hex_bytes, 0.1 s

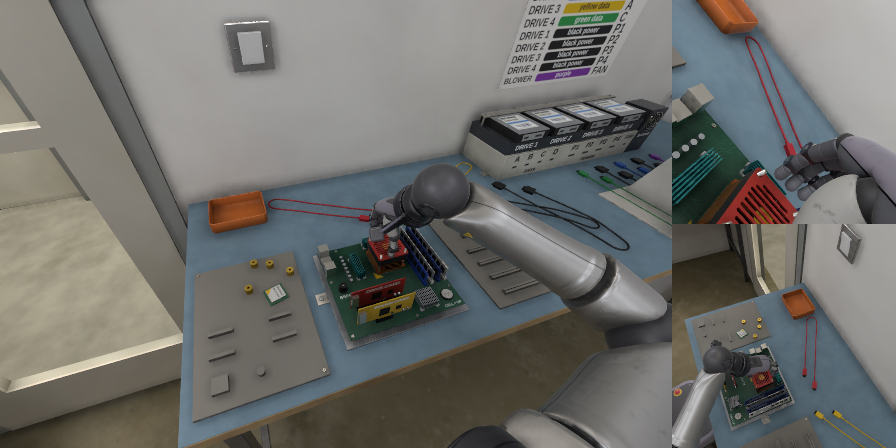R 90 401 401, 0 100 0, -32 0 95, 51, tips 13 7 105, 18 71 105, 3 71 105, -10 73 102. Base. Head -30 42. Camera 477, 0 67 74, 100 0 0

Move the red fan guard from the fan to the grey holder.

7FF80481E80080080058A800800800800800800800800800800800800800800800800800
